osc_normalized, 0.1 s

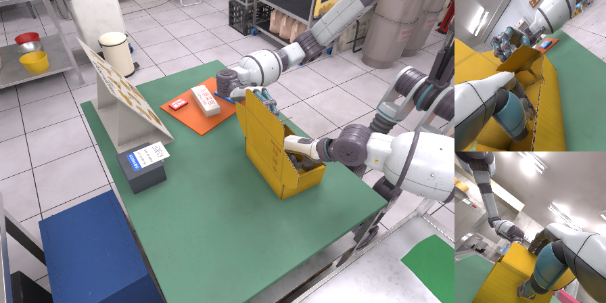R 594 -149 114, 7 86 -50, 3 50 87, 80, tips 21 0 153, 30 99 154, 6 102 154. L 610 -26 21, 24 -14 -96, -32 92 -21, 0, tips 30 -55 100, 27 -53 150, 8 -55 93. Base. Camera 1068 398 731, -35 -60 -72, -86 52 -1

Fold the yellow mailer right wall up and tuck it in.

[-0.001, -0.001, -0.010, -0.027, 0.005, 0.006, -0.06, 0.000, 0.000, 0.000, 0.000, -0.008, 0.003, 0.000, 0.023, 0.001, 0.000, 0.000, 0.000, 0.000, 0.000, 0.000, 1.00, 0.000, 0.000, 0.000, 0.000, 0.000, 0.000, 0.000, 0.000, 0.000, 0.000, 0.000, 0.000]
